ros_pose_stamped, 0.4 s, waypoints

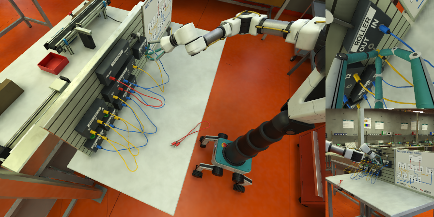R 792 -175 221, 72 -4 -69, -69 4 -72, 5, tips 0 -10 199, 10 0 197, -7 1 196. Base. Camera 491 507 899, 14 -47 -87, -95 -31 2
pose: {position: {x: 0.7921, y: -0.1752, z: 0.2212}, orientation: {x: -0.631, y: 0.669, z: -0.285, w: 0.270}}
gripper: {position: 0.0054}
thumb: {thumb_x: 0.0000, thumb_y: -0.0102, thumb_z: 0.1993}
index: {index_x: 0.0099, index_y: 0.0002, index_z: 0.1967}
middle: {middle_x: -0.0072, middle_y: 0.0010, middle_z: 0.1962}
base: {forward: 0.0000, left: 0.0000, turn_left: 0.000}

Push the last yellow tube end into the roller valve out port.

pose: {position: {x: 0.8052, y: -0.1744, z: 0.2211}, orientation: {x: -0.655, y: 0.666, z: -0.253, w: 0.253}}
gripper: {position: 0.0074}
thumb: {thumb_x: 0.0000, thumb_y: -0.0064, thumb_z: 0.1980}
index: {index_x: -0.0107, index_y: -0.0054, index_z: 0.1879}
middle: {middle_x: 0.0122, middle_y: -0.0054, middle_z: 0.1870}
base: {forward: -0.0001, left: 0.0000, turn_left: 0.000}
